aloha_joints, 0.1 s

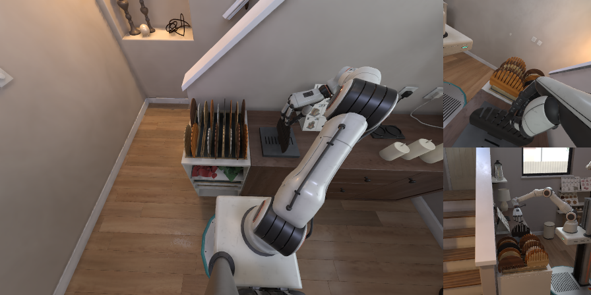R joints 33 43 71 -3 114 -162, 582 -198 203, -8 12 -99, 8 99 11, 0, tips 21 55 176, 34 76 178, 9 77 178, -14 61 79, -31 60 72. Torso joints 578. Base. Camera 12 157 811, 54 2 -84, 3 -100 0
[0.578, 0.753, 1.244, -0.054, 1.997, -2.824, 0.00, 0.021, 0.055, 0.176, 0.034, 0.076, 0.178, 0.009, 0.077, 0.178, -0.014, 0.061, 0.079, -0.031, 0.060, 0.072, 0.578, 0.000, 0.000, 0.000]

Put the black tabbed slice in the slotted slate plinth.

[0.579, 0.759, 1.246, -0.050, 1.988, -2.824, 0.00, 0.022, 0.067, 0.172, 0.033, 0.070, 0.176, 0.009, 0.072, 0.175, -0.015, 0.060, 0.080, -0.031, 0.060, 0.072, 0.578, 0.000, 0.000, 0.000]
